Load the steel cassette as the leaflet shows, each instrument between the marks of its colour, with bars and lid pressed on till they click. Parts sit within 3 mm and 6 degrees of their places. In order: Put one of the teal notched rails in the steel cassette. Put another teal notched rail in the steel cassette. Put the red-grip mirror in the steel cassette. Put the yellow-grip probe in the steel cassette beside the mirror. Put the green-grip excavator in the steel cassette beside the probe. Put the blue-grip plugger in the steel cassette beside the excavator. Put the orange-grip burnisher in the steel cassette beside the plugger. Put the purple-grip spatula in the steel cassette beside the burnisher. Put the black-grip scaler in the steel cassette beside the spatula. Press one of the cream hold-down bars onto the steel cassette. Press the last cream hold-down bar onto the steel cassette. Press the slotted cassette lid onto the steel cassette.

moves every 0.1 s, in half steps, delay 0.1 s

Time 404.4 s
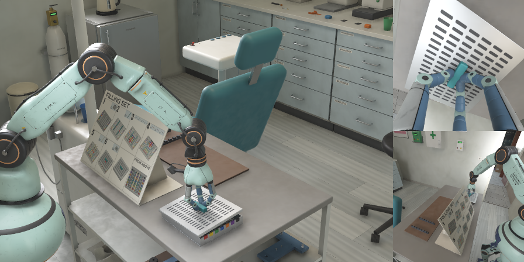C527 R495739600505600497578498562009t500482647i506508642m494508643e425621607

R506506500500500506500
R506508500502500507500
R504508500502500507500
R503508499500500506500
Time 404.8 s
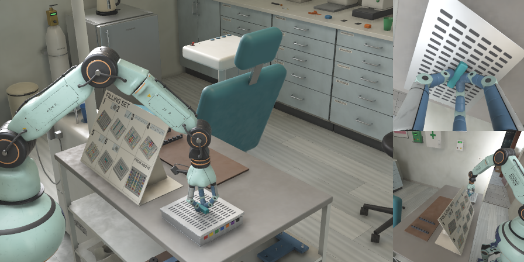C527 R496740600501600497578501562009t500482647i506508642m494508643e428624607

R502506501500500506500
R499504502
R497502501
hold
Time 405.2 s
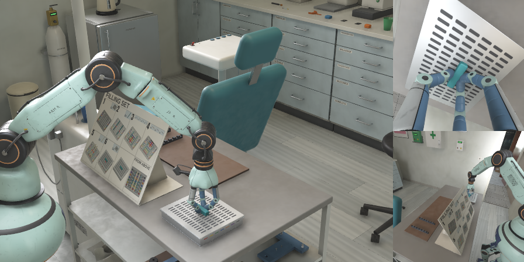C527 R497742600497600497578504562009t500482647i506508642m494508643e430627607

hold
R497506501
R499512502
R500518500
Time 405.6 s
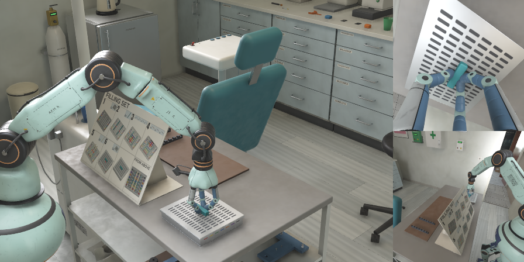C527 R496742600497600497578504562009t500482647i506508642m494508643e430627607

R498522499
Rt500523488m516486487
R499518502
R499512502
R499506502
R499500502
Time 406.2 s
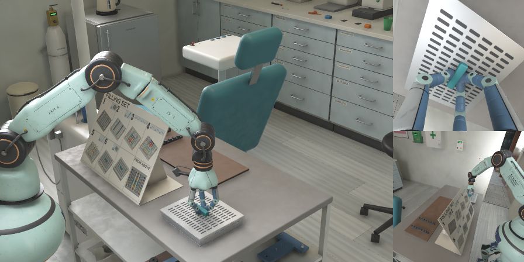C527 R496742600497600497578504562009t500483646i505509642m495509642e430627607

R499496502
R499494502
R499494502
R499494502
hold
R499492502t500522488
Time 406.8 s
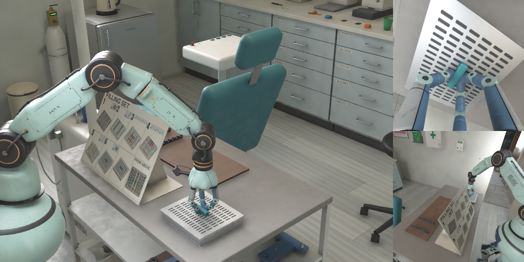C527 R496742600497600497578504562009t500483647i506509642m495509643e430627607

hold
hold
Rm515486487
Ri486487489
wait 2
R500496500
R500498500t500516492i490490492m512489491
Rt500506498i496496498m504496498
Rt500499500i501501500m499501500
R500500500t500497500i503502500m497502500
Rt500496499i504502500m496502500
